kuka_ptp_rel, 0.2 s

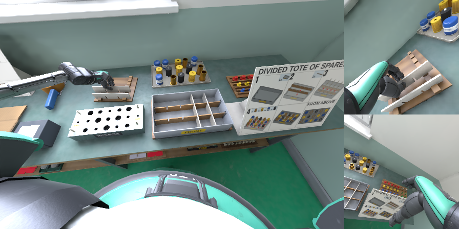R joints 10 124 32 102 117 -79 28, 418 -310 527, 0 0 -100, 100 0 0, 96, tips 15 -12 123, 21 106 124, 4 106 125, -13 107 122, -28 104 102. L joints 57 81 -73 101 50 -38 46, 515 417 61, 6 0 -100, -99 -11 -6, 0, tips 16 -43 122, 21 -57 124, 4 -56 123, -10 -40 66, -21 -39 60. Torso joints 281. Base. Head 8 53. Camera 109 11 521, 52 9 -85, 14 -99 -1

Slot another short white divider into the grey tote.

R: PTP_REL {A1 -0.07, A2 0.05, A3 0.02, A4 -0.04, A5 0.01, A6 0.04, A7 -0.01}
L: PTP_REL {A1 -0.40, A2 3.76, A3 0.65, A4 2.92, A5 -0.35, A6 5.45, A7 -1.22}
